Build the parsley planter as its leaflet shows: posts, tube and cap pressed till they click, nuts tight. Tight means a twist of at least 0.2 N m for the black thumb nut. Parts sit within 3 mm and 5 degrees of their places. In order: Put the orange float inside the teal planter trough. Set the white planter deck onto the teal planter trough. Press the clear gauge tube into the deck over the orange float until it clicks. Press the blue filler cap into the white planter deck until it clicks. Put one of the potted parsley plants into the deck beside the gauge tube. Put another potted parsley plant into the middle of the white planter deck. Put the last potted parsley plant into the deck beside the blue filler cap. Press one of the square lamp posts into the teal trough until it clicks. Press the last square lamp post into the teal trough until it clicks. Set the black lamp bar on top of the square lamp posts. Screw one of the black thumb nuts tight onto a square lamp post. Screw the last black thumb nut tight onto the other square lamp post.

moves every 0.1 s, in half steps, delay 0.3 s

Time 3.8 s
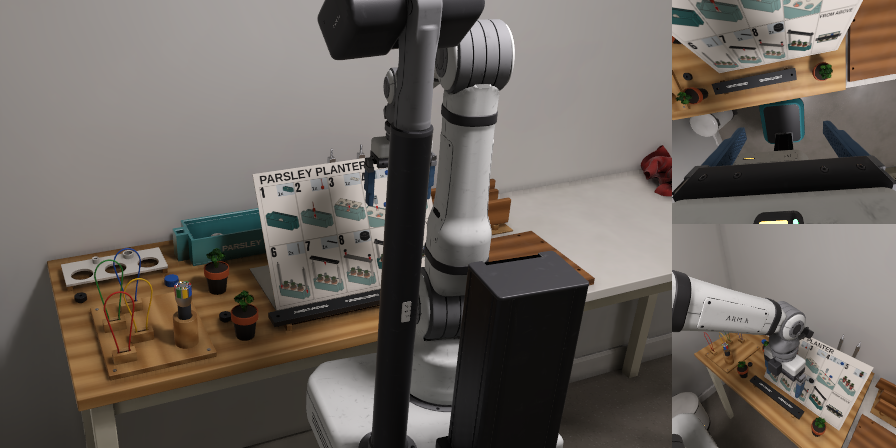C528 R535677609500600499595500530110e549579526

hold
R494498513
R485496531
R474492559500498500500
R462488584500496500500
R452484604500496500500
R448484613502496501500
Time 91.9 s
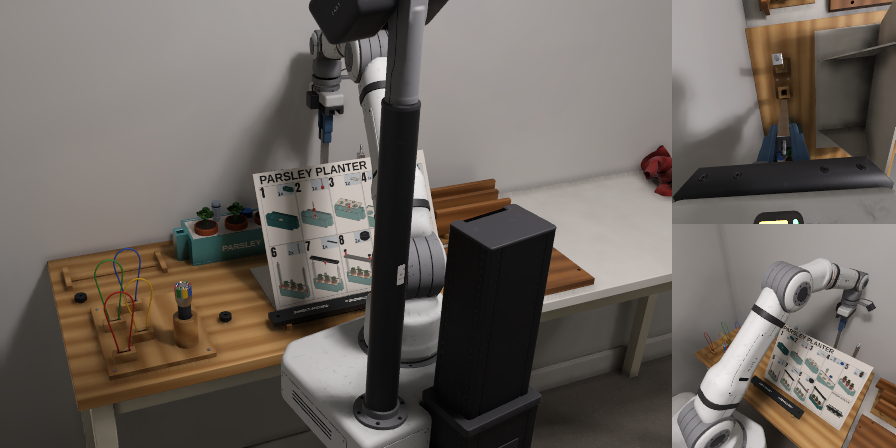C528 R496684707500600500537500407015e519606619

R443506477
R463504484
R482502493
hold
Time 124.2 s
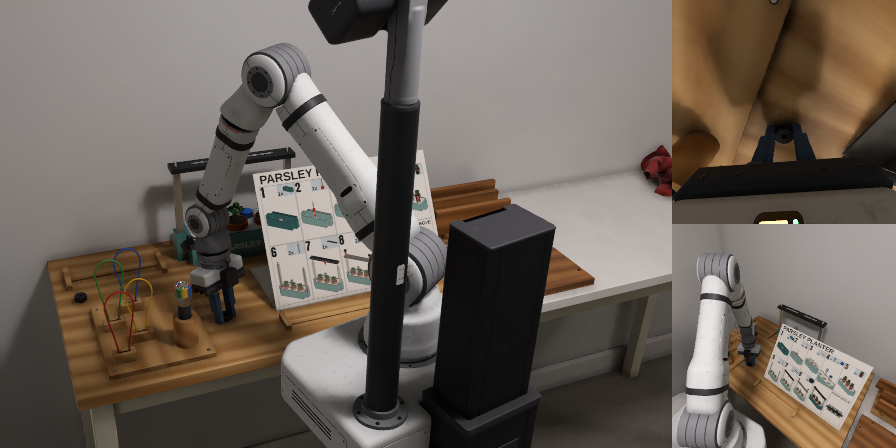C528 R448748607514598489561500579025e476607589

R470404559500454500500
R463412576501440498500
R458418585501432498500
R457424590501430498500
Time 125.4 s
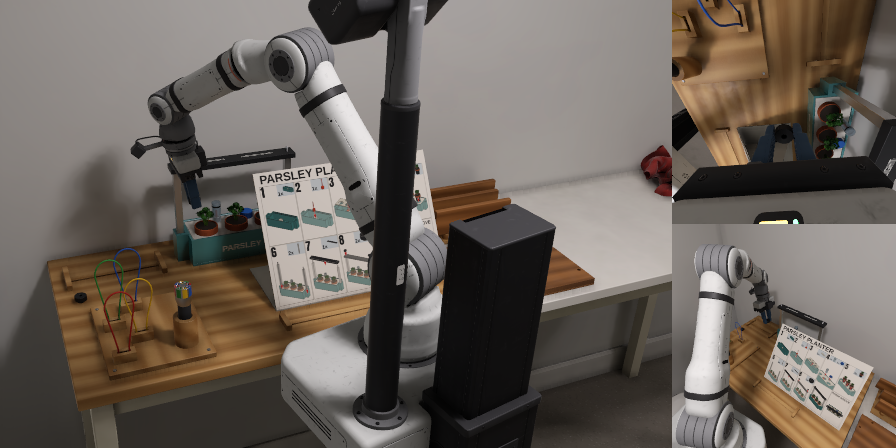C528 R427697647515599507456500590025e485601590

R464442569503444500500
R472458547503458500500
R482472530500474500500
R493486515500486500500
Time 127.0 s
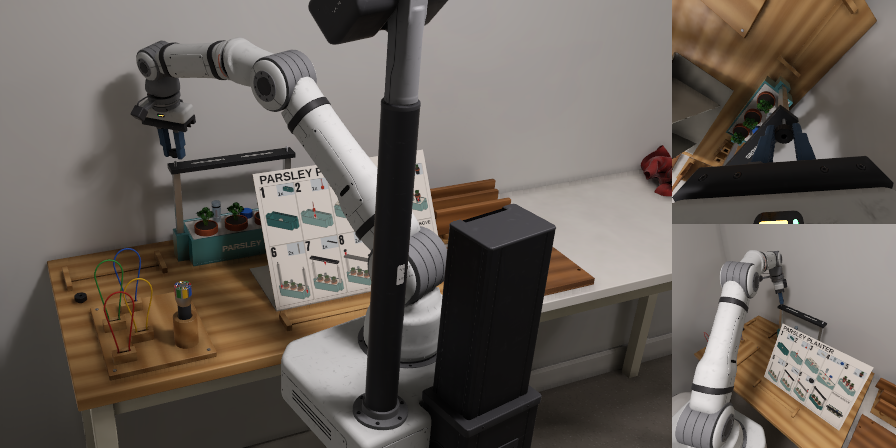C528 R413685674507598516408500538025e478614603

hold
hold
R500502500
R500500500500500500512
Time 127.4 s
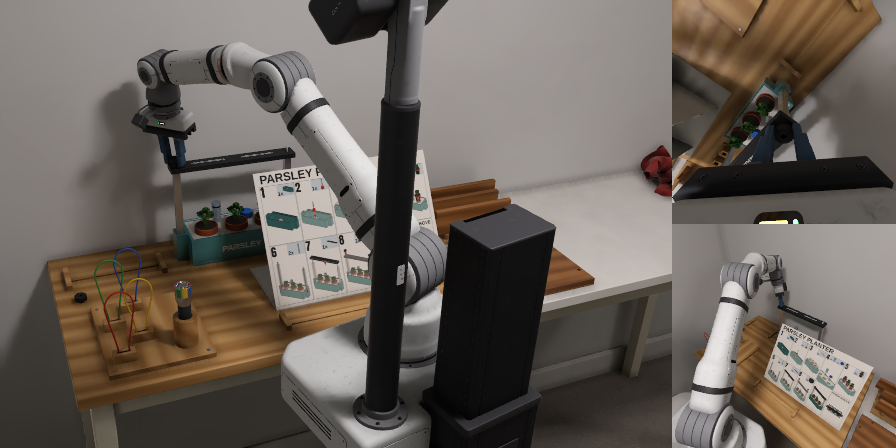C528 R413688674507598516408500538025e478615603

hold
R500498500
hold
hold
hold
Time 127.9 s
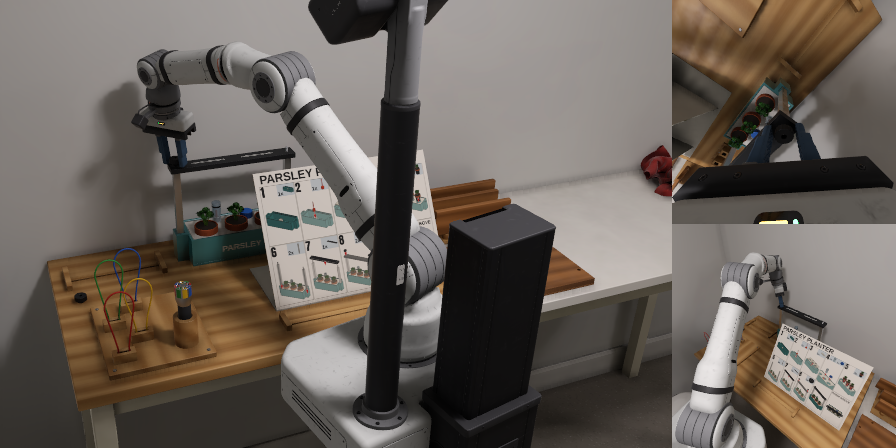C528 R413689674507599516408500538036e478615603

R500500500
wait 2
R501500498492498503500
R500500497482496508500
R500500500478494510500
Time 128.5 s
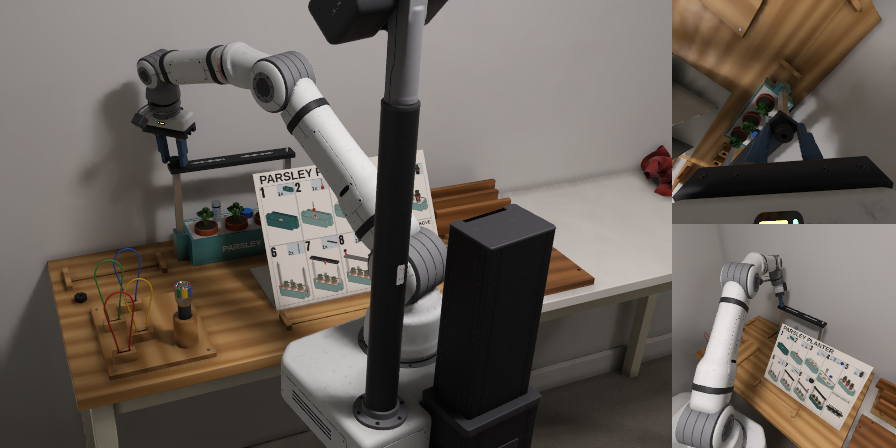C528 R413688674507598516408500538037e478615603

R500500500479494509500
R500500497488496505500
hold
R500498497499500502500
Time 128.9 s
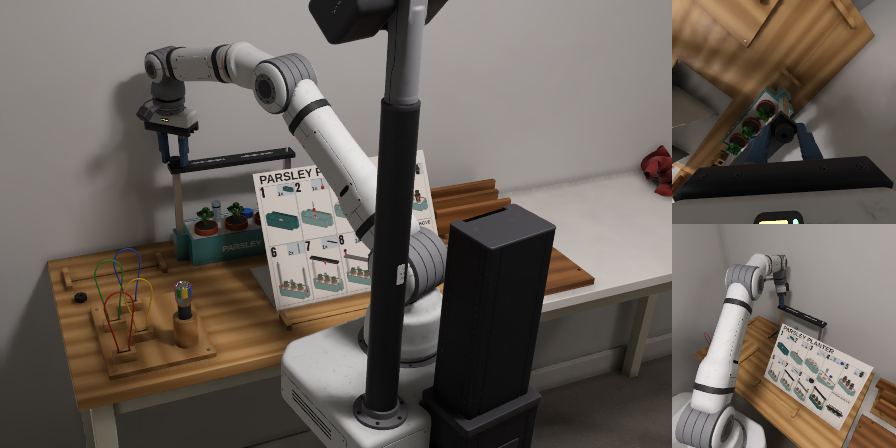C528 R413688674501600504406500535037e478617606

hold
R500500500
hold
R502500501
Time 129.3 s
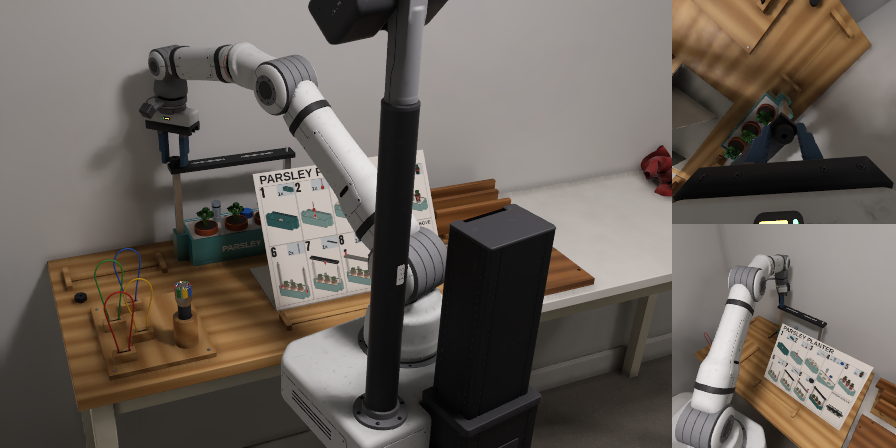C528 R413688673500600500406500534037e479618608

R500500503498500499482
R500500503
hold
hold
hold
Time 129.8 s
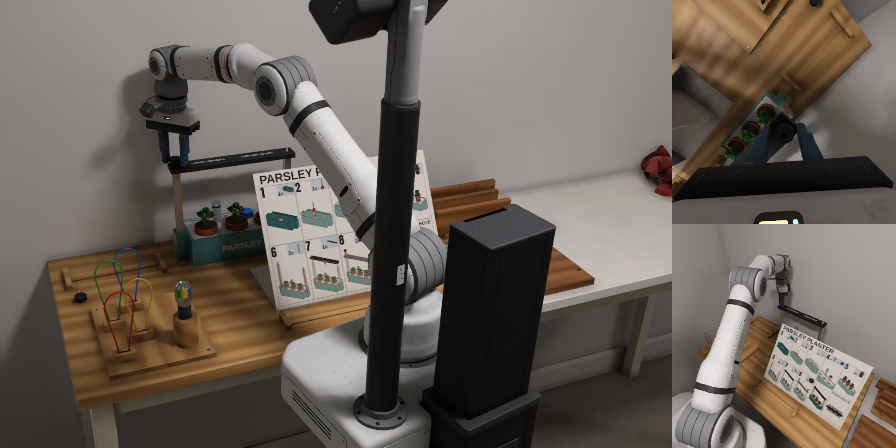C528 R413689674500600500406500535037e479618608

R500500500
R500500500500508500500
R500500500500546500500
R500500500500588500500
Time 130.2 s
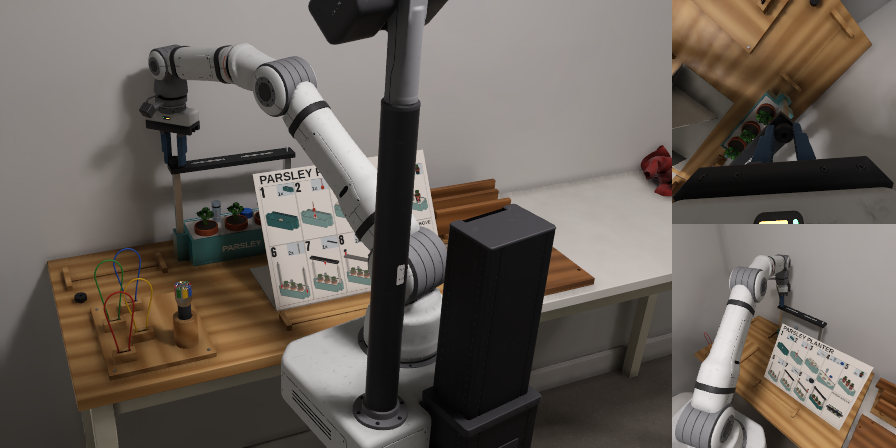C528 R413689674500600500406500534025e478619608

R500500500500610500500
R500500500500614500500
R500500500500614500500
R500500500500614503500
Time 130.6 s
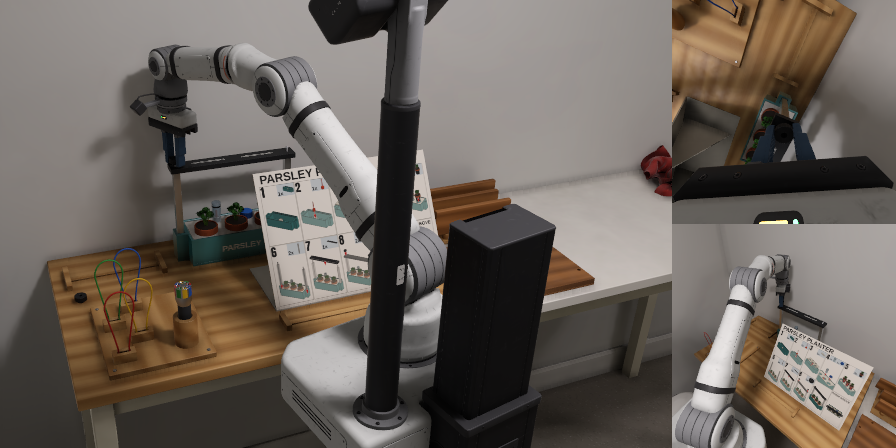C528 R413689674500600500428500570025e478619608

R500500500500614503500
R500500500499614502500
R499500502499614502500
R500500500499614502500
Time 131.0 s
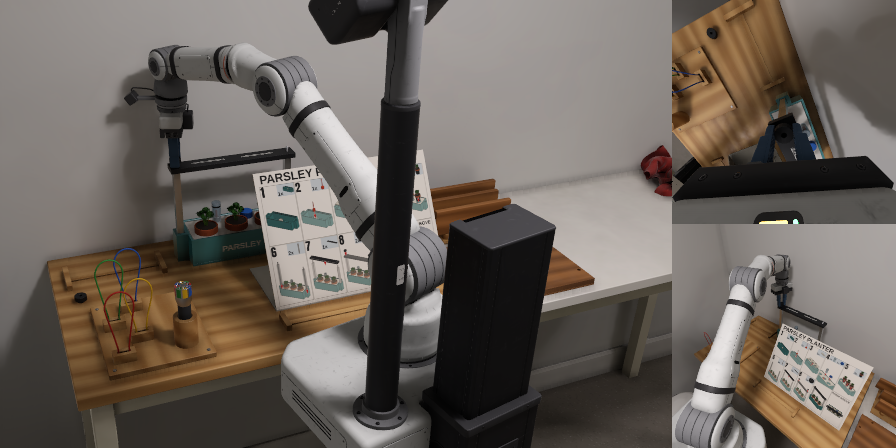C528 R413689674500600500502500600025e479618608

R500500500499614502500
R499500502499616502500
R499500502500616503500
R500500500500614503500
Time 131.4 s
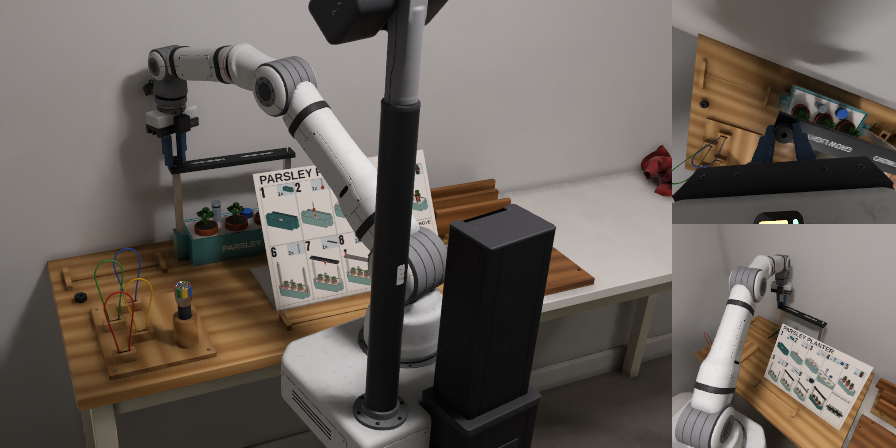C528 R413689674501600500575500566025e478619608

R499500502500614503500
R499500502500614503500
R500498503500614503500
R502498501500614503500
